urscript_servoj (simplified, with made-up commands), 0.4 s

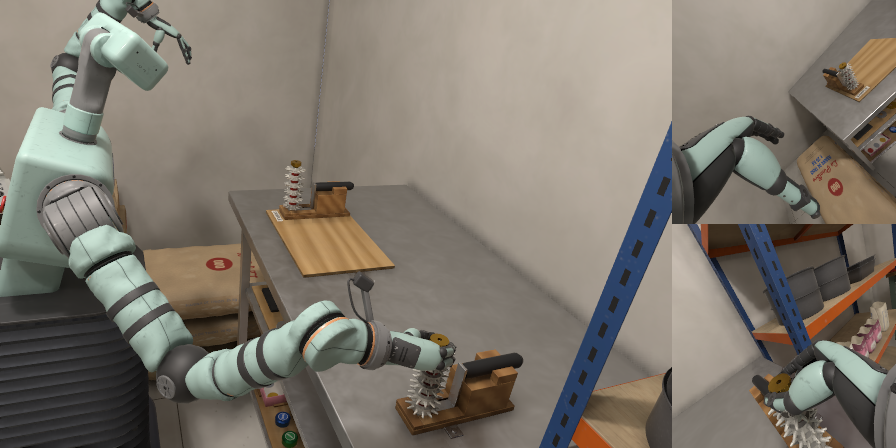R joints 41 43 52 86 68 -80 73, 603 -609 154, 82 45 -34, 48 -88 0, 11, tips 13 21 105, 13 52 106, 6 37 62. L joints -61 95 134 100 158 -134 67, 330 453 374, 0 0 -100, -100 0 0, 81, tips 13 10 103, 18 -89 104, 3 -89 105. Torso joints 116. Base. Camera 175 -1086 619, 39 82 -43, 92 -38 11
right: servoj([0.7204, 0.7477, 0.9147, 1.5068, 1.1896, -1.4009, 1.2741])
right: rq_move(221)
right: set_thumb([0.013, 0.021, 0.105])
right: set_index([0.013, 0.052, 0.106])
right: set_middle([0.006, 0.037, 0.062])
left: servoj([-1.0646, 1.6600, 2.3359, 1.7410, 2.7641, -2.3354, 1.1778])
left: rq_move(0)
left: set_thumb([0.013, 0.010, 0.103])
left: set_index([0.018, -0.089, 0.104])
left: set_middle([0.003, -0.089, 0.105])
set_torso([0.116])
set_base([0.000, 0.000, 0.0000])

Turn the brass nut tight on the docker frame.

right: servoj([0.7188, 0.7479, 0.9164, 1.5096, 1.1919, -1.4028, 1.2754])
right: rq_move(255)
right: set_thumb([0.018, 0.063, 0.082])
right: set_index([0.022, 0.014, 0.080])
right: set_middle([0.006, 0.037, 0.057])
left: servoj([-1.0646, 1.6572, 2.3377, 1.7424, 2.7668, -2.3366, 1.1785])
set_base([0.000, 0.000, -0.0003])
